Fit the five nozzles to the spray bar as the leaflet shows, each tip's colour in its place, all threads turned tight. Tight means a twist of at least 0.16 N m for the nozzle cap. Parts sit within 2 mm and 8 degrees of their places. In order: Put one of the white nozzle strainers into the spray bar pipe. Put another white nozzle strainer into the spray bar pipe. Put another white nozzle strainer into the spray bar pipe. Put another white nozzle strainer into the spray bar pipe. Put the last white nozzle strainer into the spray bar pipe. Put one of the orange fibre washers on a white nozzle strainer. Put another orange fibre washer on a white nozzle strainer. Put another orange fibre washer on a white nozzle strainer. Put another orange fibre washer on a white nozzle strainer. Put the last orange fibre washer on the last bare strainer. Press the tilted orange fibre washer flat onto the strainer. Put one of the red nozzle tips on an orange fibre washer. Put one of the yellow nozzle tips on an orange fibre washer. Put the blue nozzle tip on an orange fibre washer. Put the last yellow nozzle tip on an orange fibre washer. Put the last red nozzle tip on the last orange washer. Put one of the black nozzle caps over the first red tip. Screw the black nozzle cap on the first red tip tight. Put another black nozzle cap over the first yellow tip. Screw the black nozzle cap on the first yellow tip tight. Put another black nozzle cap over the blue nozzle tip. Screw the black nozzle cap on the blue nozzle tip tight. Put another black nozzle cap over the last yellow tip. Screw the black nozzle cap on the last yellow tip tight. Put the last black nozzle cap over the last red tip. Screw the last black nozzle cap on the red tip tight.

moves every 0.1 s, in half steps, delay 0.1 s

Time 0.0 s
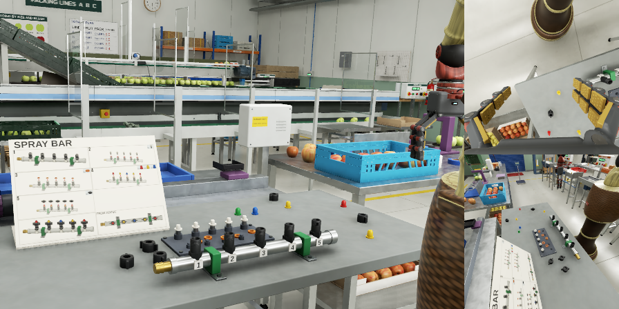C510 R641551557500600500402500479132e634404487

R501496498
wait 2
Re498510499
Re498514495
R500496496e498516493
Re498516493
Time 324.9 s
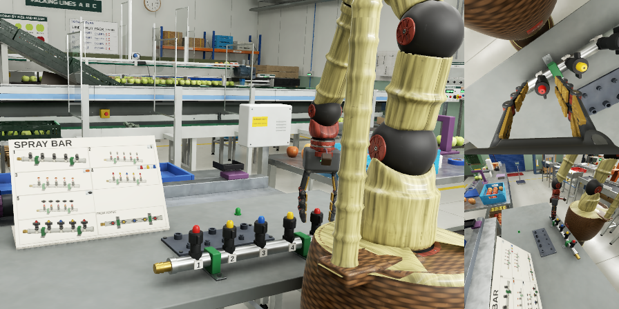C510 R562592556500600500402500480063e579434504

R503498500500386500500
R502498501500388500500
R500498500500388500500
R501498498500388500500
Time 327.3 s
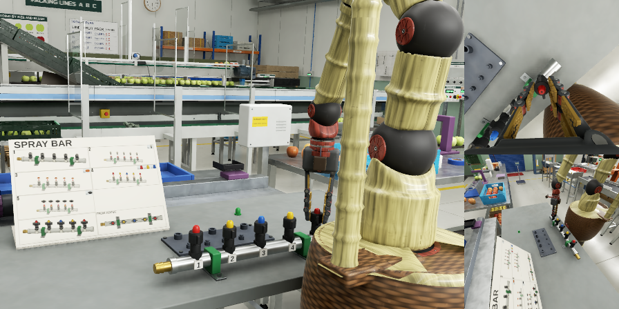C510 R561592557500600500590500456032e579434505

R503498500500608500500
R503498500500608500500
R503498500500610500500
R503498500500610500500
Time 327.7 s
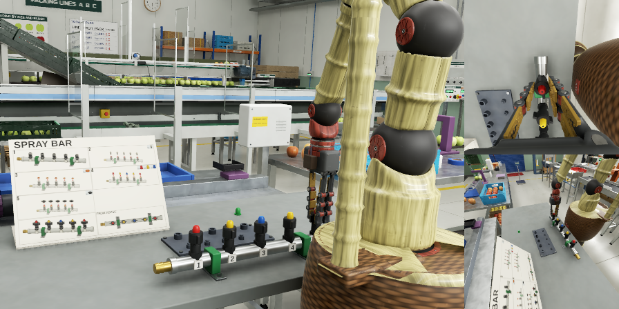C510 R561592557500600500531500405032e579434505

R503498500500608500500
R503498500500608500500
R503498500500610500500
R503498500500610500500
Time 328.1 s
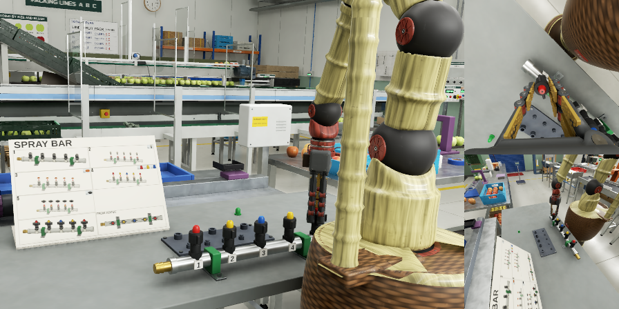C510 R561592557500600500453500412032e579434505

R503498500500608500500
R503498500500608500500
R503498500500608500500
R503498500500610500500
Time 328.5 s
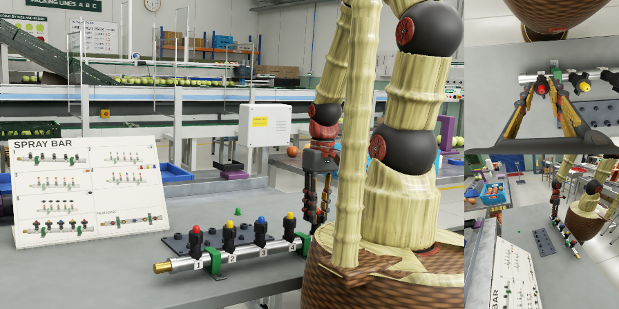C510 R561592557500600500404500472032e579434505

R503498500500610500500
R503498500500606500500
R503498500500590500500
R503498500500572500500
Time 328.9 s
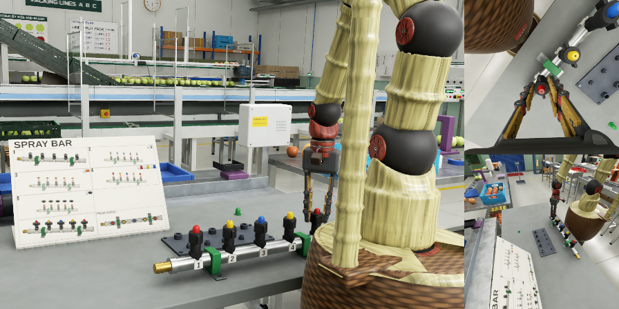C510 R561592557500600500411500545032e579434505

R503498500500552500500
R503498500500536500500
R503498500500518500500
R503498500500506500500
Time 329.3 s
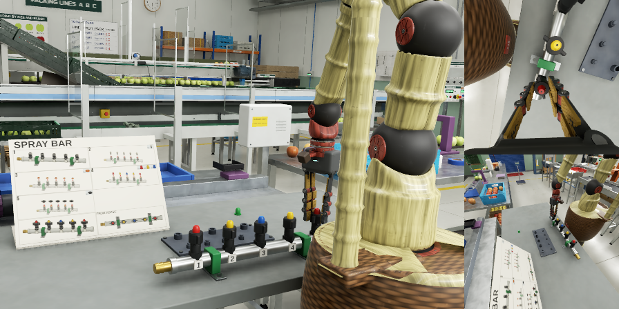C510 R561592557500600500427500568032e579434505

hold
hold
R503498500500510500500
R503498500500518500500
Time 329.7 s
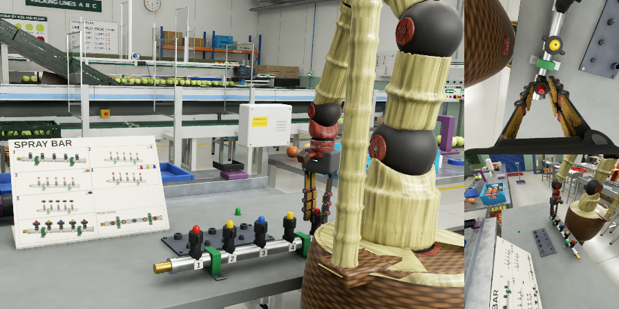C510 R561592557500600500429500570032e579434505

R503498500500514500500
hold
hold
R503498500500510500500
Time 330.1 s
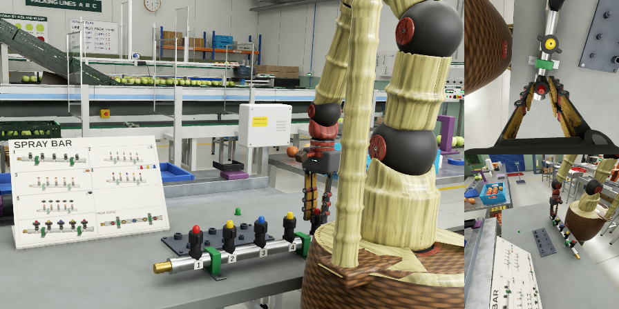C510 R561592557500600500434500575032e579434505

R503498500500518500500
hold
R503498500500504500500
hold
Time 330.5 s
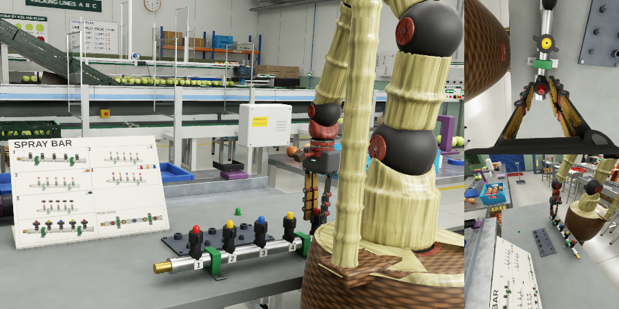C510 R561592557500600500440500580032e579434505

hold
R503498500500518500500
R503498500500532500500
R503498500500526500500
hold
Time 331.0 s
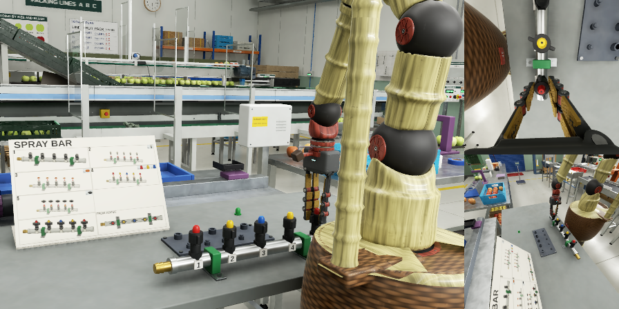C510 R561592557500600500452500588032e579434505

hold
R503498500500516500500
R503498500500532500500
R503498500500526500500
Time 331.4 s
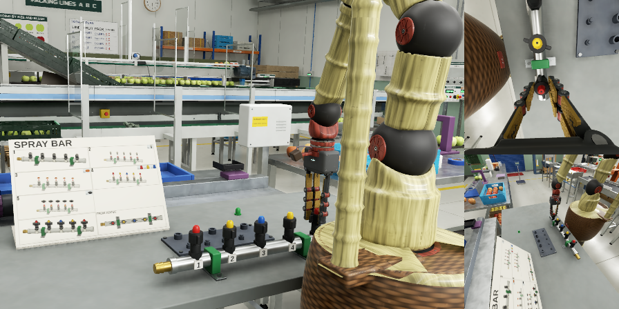C510 R561592557500600500461500592032e579434505

hold
hold
R503498500500534500500
R503498500500564500500
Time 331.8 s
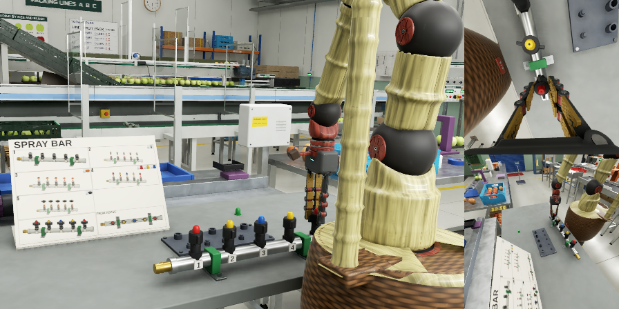C510 R561592557500600500470500595032e579434505

R503496500500550500500
hold
hold
hold
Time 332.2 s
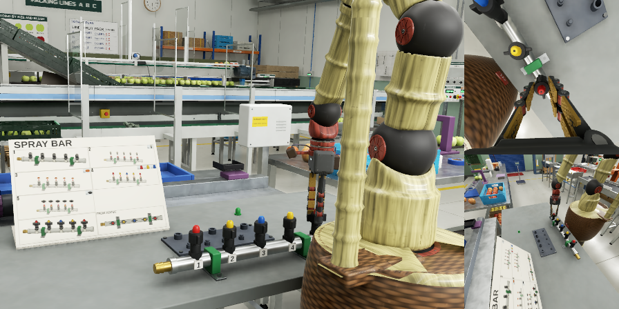C510 R561592557500600500499500600032e579434505

R503496500500534500500
R503496500500564500500
R503496500500550500500
hold
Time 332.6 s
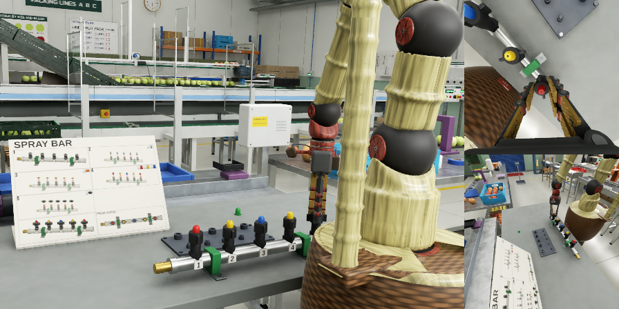C510 R561592557500600500526500596032e579434505

hold
R503496500500500500500
hold
R503496500500506500500
R503496500500534500500
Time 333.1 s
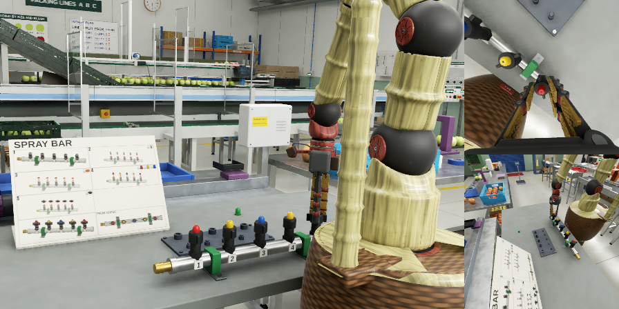C510 R561592557500600500530500595032e579434505

R503496500500560500500
R503496500500548500500
hold
hold
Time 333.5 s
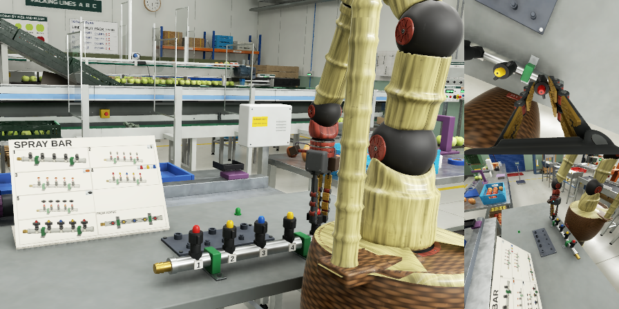C510 R561592557500600500558500582032e579434505

R503496500500500500500
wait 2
R503496500500534500500
R501496498500564500500
R501496498500550500500
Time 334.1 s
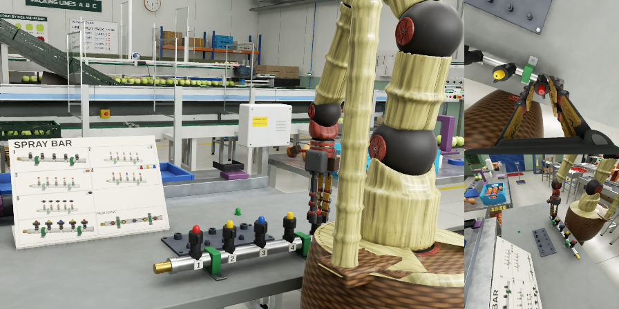C510 R561592557500600500570500571032e579434505

hold
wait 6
R501494498500500500531
hold
hold
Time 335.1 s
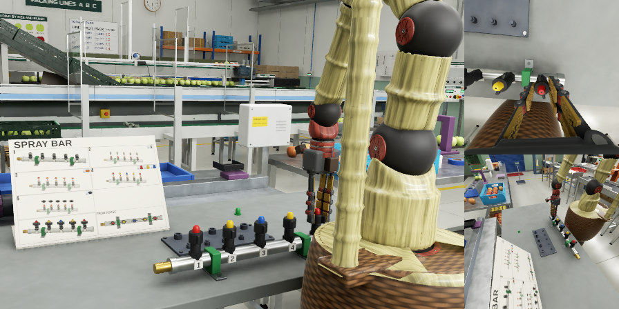C510 R561592557500600500580500560032e579434505

hold
hold
hold
hold
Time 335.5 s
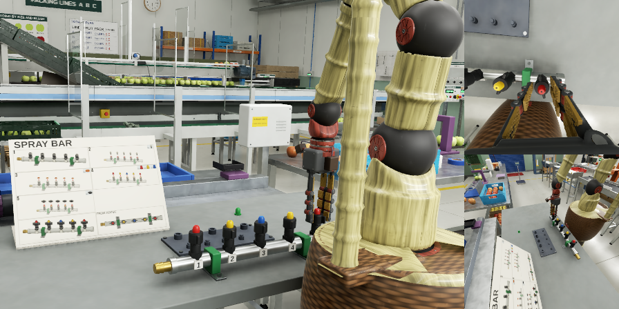C510 R561592556500600500580500560049e579434505

hold
hold
hold
R503498497500478500500
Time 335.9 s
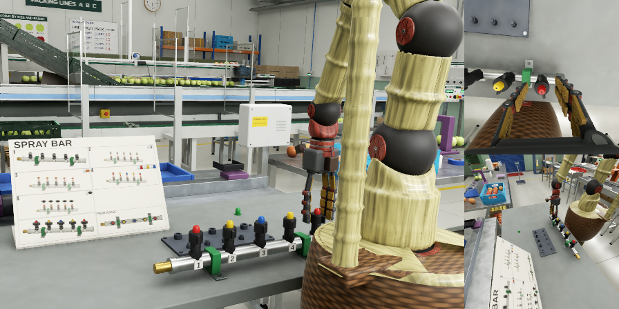C510 R561592557500600500580500560063e579434505

R501498498500436500500
R503498500500406500500
R503498500500396500500
R501498498500394500500
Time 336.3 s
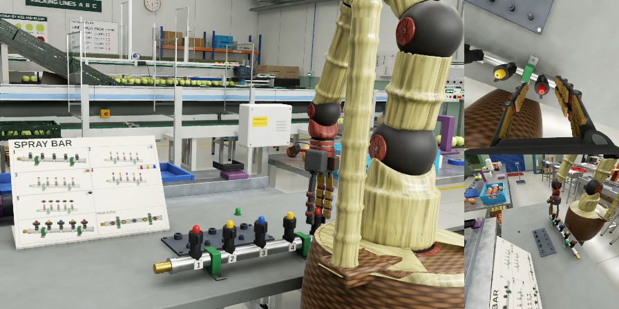C510 R561592557500600500542500591063e579434505

R503496497500394500500
R504496498500396500500
R503498500499396502500
R503498500499396502500
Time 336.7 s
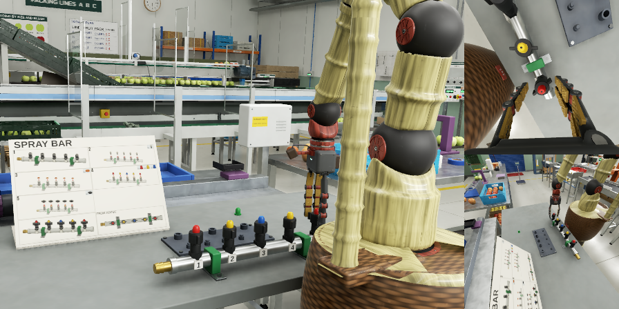C510 R561592556500600500466500594063e579434505

R503498500500396500500
R503496500500394500500
R501496498500394500500
R501498498500396500500
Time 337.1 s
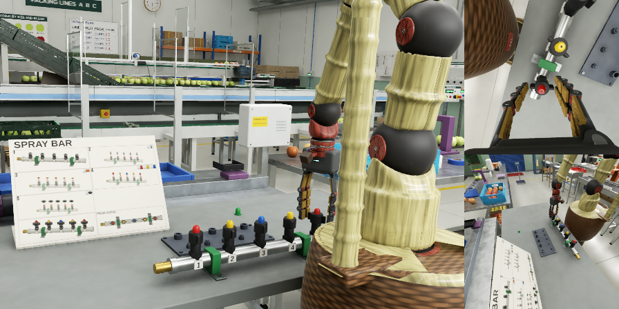C510 R561592557500600500410500543063e579434505

R503498500500396500500
R503498500500396500500
R503498500500396500500
R501498498500394500460
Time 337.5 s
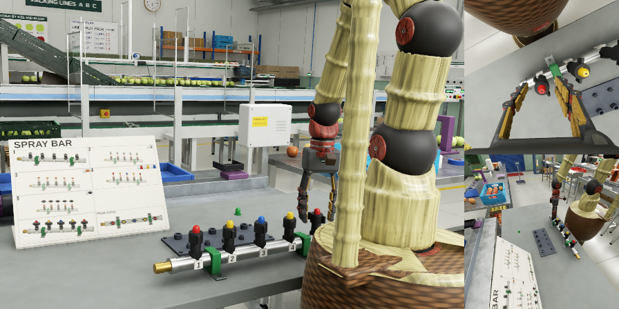C510 R562592557500600500405500468063e579434505

R500496500500394500460
R500496500500418500460
R503498500500460500500
R503498500500490500460
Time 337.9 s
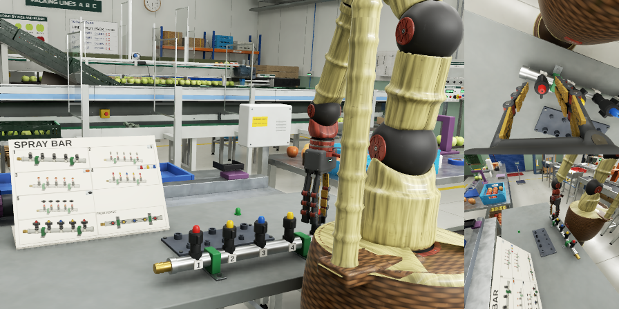C510 R561592557500600500444500417056e579434505

R501498498500500500460
R501498498500502500460
R503498497500500500465
hold
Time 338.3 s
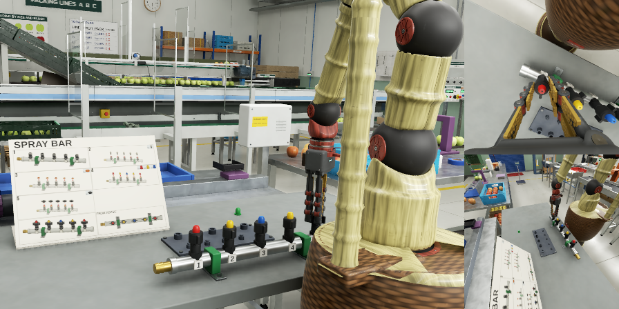C510 R561592557500600500445500416032e578434505

hold
R503498500500528500500
R503498500500552500500
R503498500500550500500
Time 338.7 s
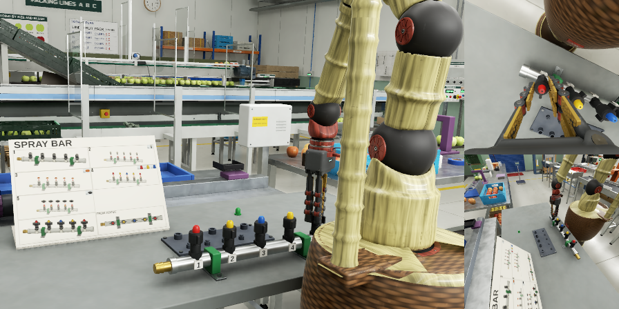C510 R561592557500600500435500424032e579434505

R503498500502536501500
R503498500502518501500
R503498500500506500500
hold
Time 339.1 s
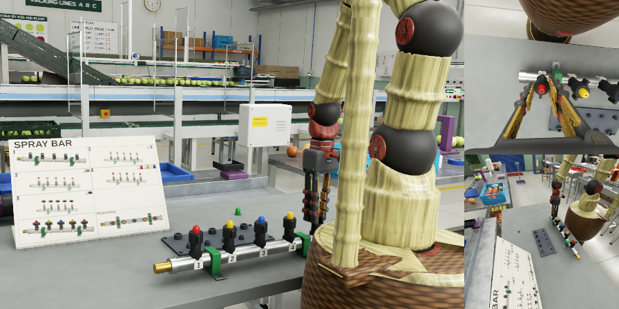C510 R561592557500600500420500440032e579434505

hold
R504498498500534500500
R504498498500564500500
R504496498500550500500
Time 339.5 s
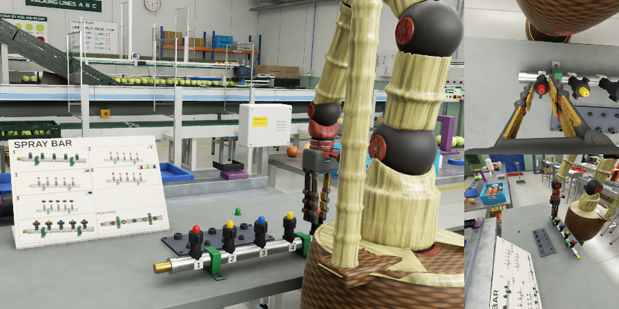C510 R561592557500600500411500454032e579434505

hold
hold
R503496500500500500500
hold
R504496498500506500500
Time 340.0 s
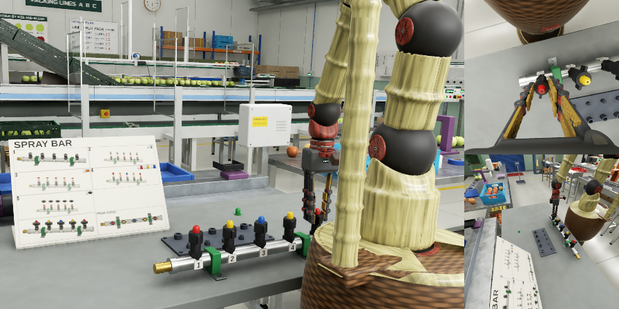C510 R561592557500600500405500468032e579434505

R504496498500534500500
R504496498500560500500
R504496498500548500500
hold
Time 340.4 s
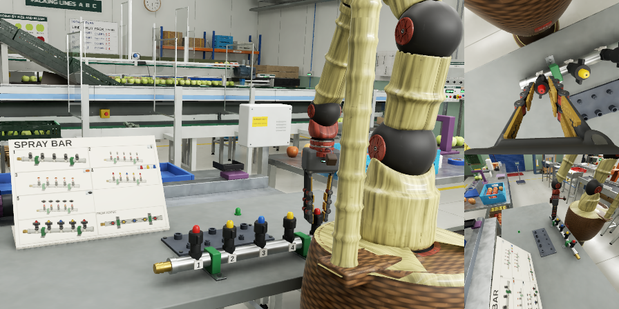C510 R561592557500600500400500495032e579434505

hold
hold
R504496498500536500500
R503496497500564500500
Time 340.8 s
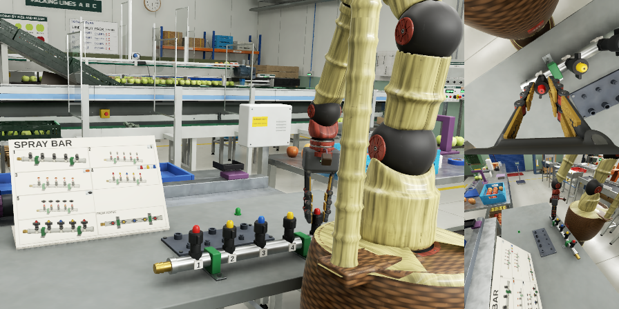C510 R561592557500600500400500501032e579434505

R503496497500550500500
hold
hold
hold
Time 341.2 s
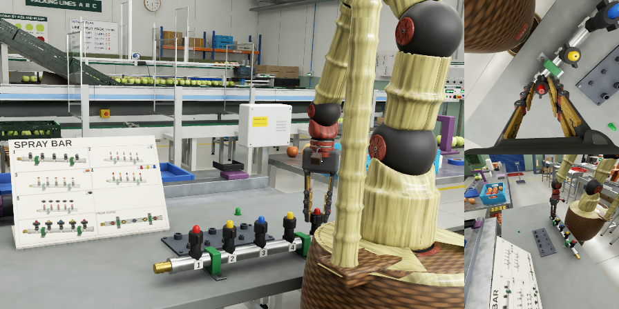C510 R561592557500600500404500530032e579434505

R503496497500534500500
R503496497500564500500
R503496497500550500500
hold
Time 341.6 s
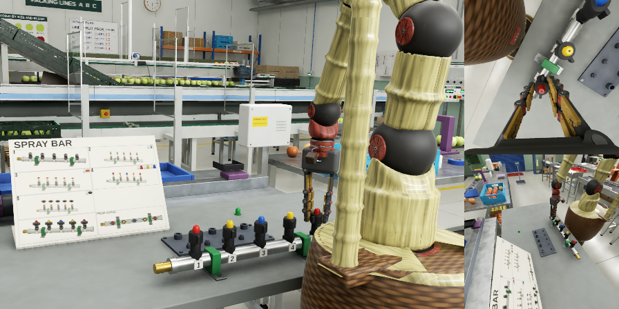C510 R561592557500600500416500555032e579434505

hold
hold
R503496497500536500500
R503496497500564500500
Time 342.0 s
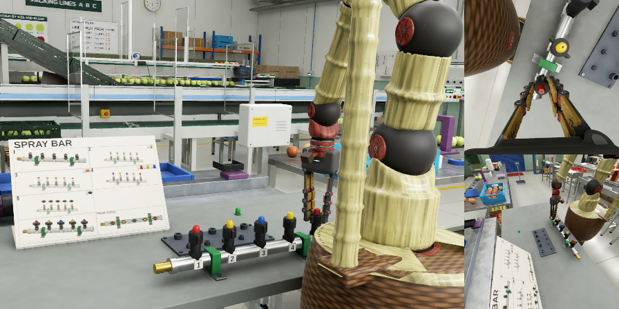C510 R561592557500600500420500559032e579434505

R503496497500550500500
hold
hold
hold
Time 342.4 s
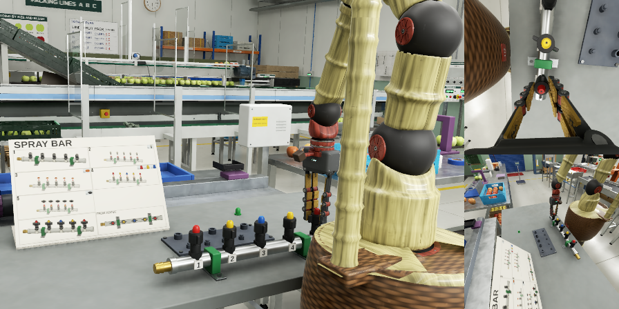C510 R561592557500600500440500580032e579434505

R503496497500536500500
R503496497500564500500
R503496497500550500500
hold
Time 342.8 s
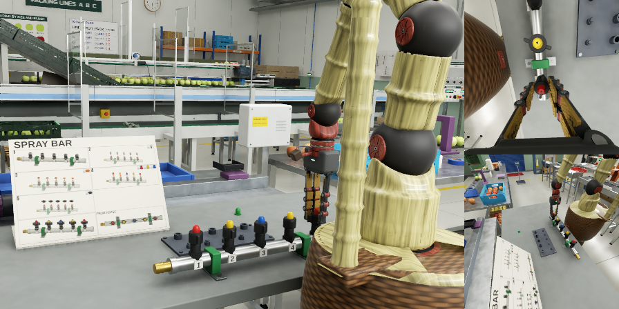C510 R561592557500600500464500593032e579434505

hold
hold
R501496498500534500500
R501496498500564500500
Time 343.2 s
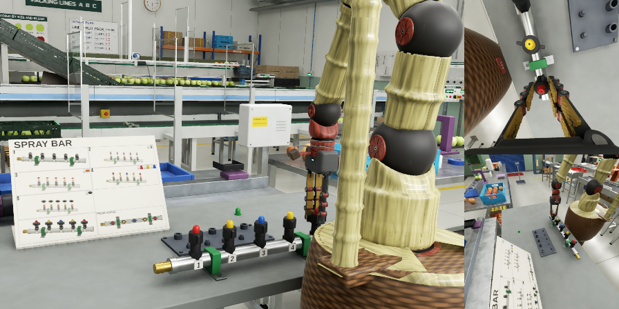C510 R561592557500600500470500595032e579434505

R501496498500550500500
hold
hold
hold
